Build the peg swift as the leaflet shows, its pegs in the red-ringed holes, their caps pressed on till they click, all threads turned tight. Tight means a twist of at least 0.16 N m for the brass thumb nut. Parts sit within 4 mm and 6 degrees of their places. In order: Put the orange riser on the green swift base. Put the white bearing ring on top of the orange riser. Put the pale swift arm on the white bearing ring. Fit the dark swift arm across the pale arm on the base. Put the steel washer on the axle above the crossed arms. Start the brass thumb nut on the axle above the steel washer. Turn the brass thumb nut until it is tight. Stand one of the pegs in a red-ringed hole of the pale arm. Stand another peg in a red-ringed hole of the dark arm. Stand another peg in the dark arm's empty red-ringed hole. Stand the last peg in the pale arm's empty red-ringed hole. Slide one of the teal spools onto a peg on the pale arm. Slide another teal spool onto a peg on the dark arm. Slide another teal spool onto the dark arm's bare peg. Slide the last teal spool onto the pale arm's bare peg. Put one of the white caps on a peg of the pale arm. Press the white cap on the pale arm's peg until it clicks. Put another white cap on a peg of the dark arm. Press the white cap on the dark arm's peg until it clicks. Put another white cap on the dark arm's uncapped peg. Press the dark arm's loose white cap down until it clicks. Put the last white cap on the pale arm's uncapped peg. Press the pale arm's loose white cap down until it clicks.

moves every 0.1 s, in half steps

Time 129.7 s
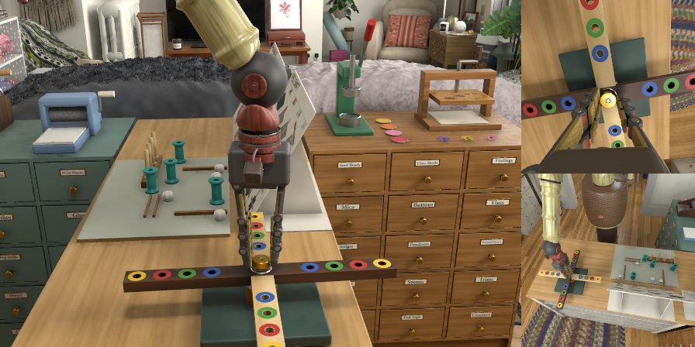C521 R497617456500600500598500483028e431465468

R500500500501618498500
R501500498501618498500
R501500498501618498500
R501500498500618500500
R499500497500618500500
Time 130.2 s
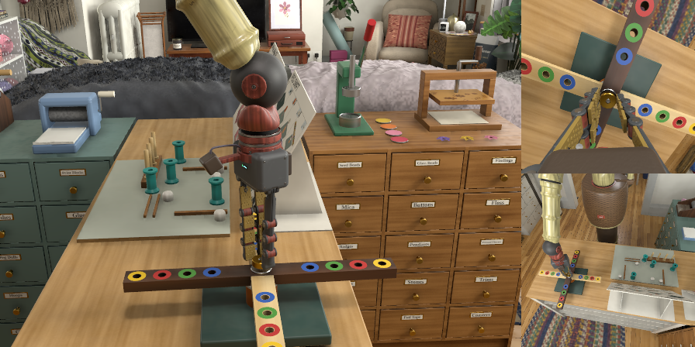C521 R497617456500600500546500411028e431466468

R498500499501612498500
R500498500501574498500
R503498499501532498500
hold
hold
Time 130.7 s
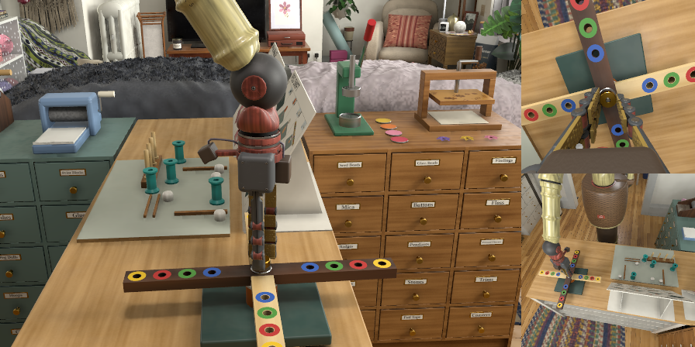C521 R497618456499600500484500401028e431466467

R503498499501502498517
hold
hold
hold
R501496498
hold
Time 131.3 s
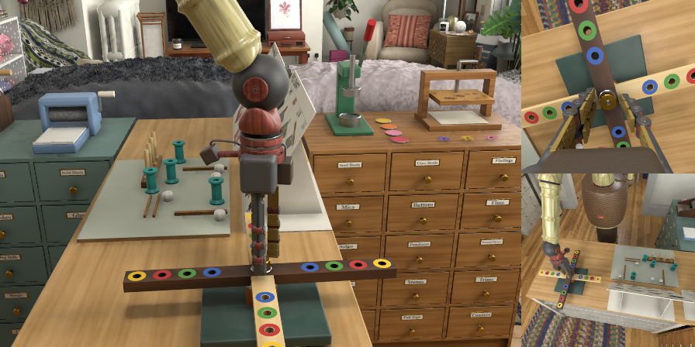C521 R498618456500600501483500401045e431466467

hold
hold
hold
hold
R496472503
R494448508
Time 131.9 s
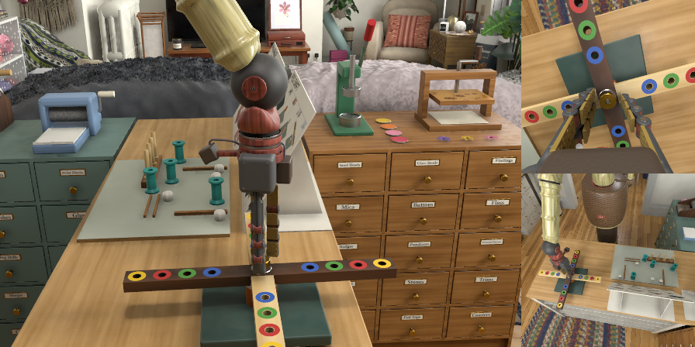C521 R497618456500600501483501401045e431465467

R483432529498498499500
R465438556500498500482
R453452584500498500500
R449468597499496502500
R444484606
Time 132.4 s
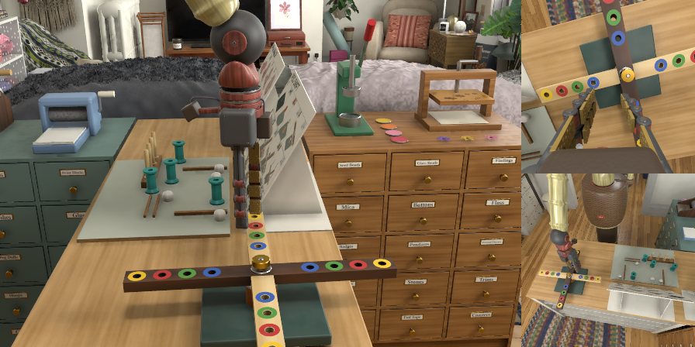C521 R490604468501600500485500401045e424450477

R444490606502496501500
R442496605502496501500
R443496603502496501500
R443496603502494501500
R443496603502494501500
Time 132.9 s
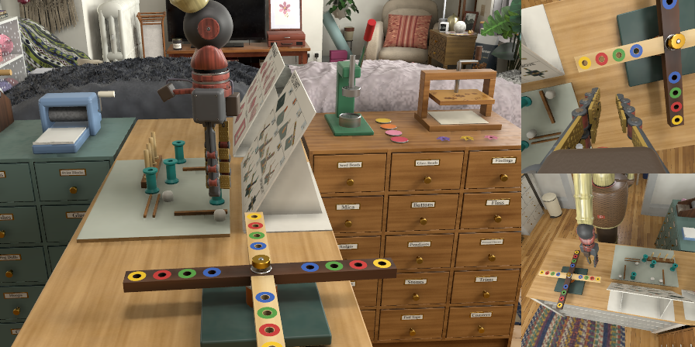C521 R477603495500600499488499401027e419444493

R441498603502494501500
R444496602502494501500
R442496601502494501500
R444496602502494501500
R443496603502494501500
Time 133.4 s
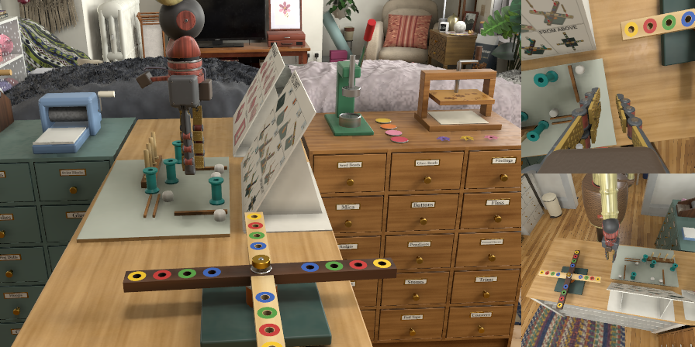C521 R462603524500600499494499400027e412441509

R443496603502494501500
R443496603504494500500
R443496603504494500500
R444494602502494501500
R443494603502494501500
